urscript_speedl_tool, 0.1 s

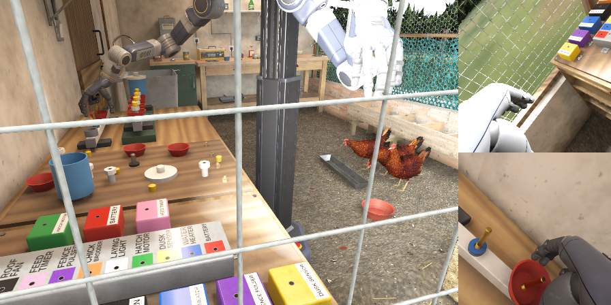R -530 286 1170, 0 100 0, -92 0 -40, 81, tips 15 -2 124, 24 94 125, 6 95 125, -10 41 63, -22 40 57. L 275 111 624, 0 100 0, 11 0 99, 96, tips 15 12 123, 21 -106 124, 4 -106 125, -13 -107 122, -28 -104 102. Base. Camera 1221, -1 38 93, 100 2 0

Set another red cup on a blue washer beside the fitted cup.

speedl(in_tool([0.000, -0.002, -0.012, 0.00, 0.00, 0.00]), a=5) # right
rq_move(39) # right
set_thumb([0.000, 0.000, 0.000]) # right
set_index([0.000, 0.000, 0.000]) # right
set_middle([0.000, 0.000, 0.000]) # right
set_ring([0.000, 0.000, 0.011]) # right
set_little([0.000, 0.000, 0.000]) # right
speedl(in_tool([0.000, 0.000, 0.000, 0.00, 0.00, 0.00]), a=5) # left
rq_move(0) # left
set_thumb([0.000, 0.000, 0.000]) # left
set_index([0.000, 0.000, 0.000]) # left
set_middle([0.000, 0.000, 0.000]) # left
set_ring([0.000, 0.000, 0.000]) # left
set_little([0.000, 0.000, 0.000]) # left
set_base([0.000, 0.000, 0.00])
